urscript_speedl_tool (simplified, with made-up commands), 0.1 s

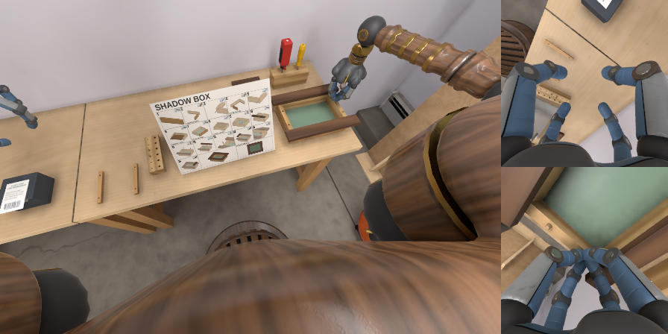R 401 658 670, 0 100 0, -28 0 96, 1, tips 0 -12 178, 10 -3 178, 4 9 178, -10 4 178. L -686 439 336, 0 100 0, -99 0 -10, 85, tips 0 53 179, 53 0 179, 1 -52 178, -52 0 178. Base. Camera 743, 0 91 42, 100 0 0

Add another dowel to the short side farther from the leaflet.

right: speedl(in_tool([-0.004, 0.000, -0.046, 0.00, 0.00, 0.00]), a=5)
right: rq_move(250)
right: set_thumb([0.000, -0.019, 0.003])
right: set_index([0.000, 0.000, 0.000])
right: set_middle([0.000, 0.000, 0.000])
right: set_ring([0.000, 0.000, 0.000])
left: speedl(in_tool([-0.002, -0.006, -0.003, 0.00, 0.00, 0.00]), a=5)
left: rq_move(144)
left: set_thumb([0.000, 0.000, 0.000])
left: set_index([0.000, 0.000, 0.000])
left: set_middle([0.000, 0.000, 0.000])
left: set_ring([0.000, 0.000, 0.000])
set_base([0.000, 0.000, 0.00])
